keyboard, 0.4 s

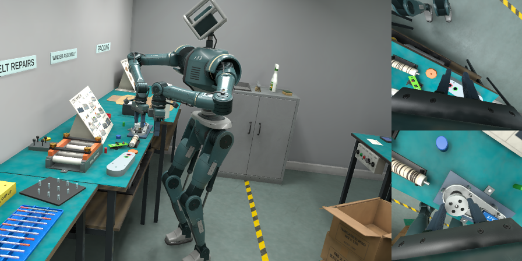R -258 574 1840, 0 100 0, -69 0 73, 50. L -127 500 1498, 0 100 0, 25 0 -97, 27. Base. Camera 644, 4 30 95, 99 -12 0

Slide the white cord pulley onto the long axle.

R> f9 x6
